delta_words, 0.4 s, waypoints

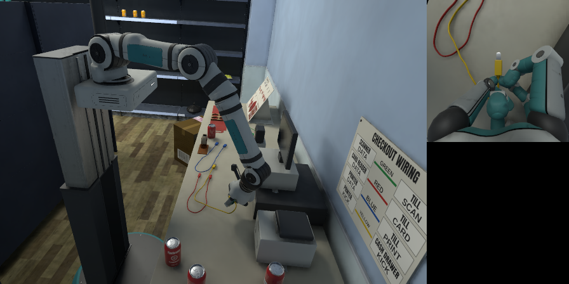R 120 706 826, -22 88 42, 82 40 -41, 29, tips 0 29 100, 25 -8 108, 6 6 134, 17 -24 67, -6 -3 133. Base. Camera 760, 2 46 89, 100 -5 0

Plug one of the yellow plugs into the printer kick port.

R left 3 up 6 near 8 tipnear 2 cw 16 tipleft 2 close 3t500502490i500500500m491494493r499502514l510505491 B500500500
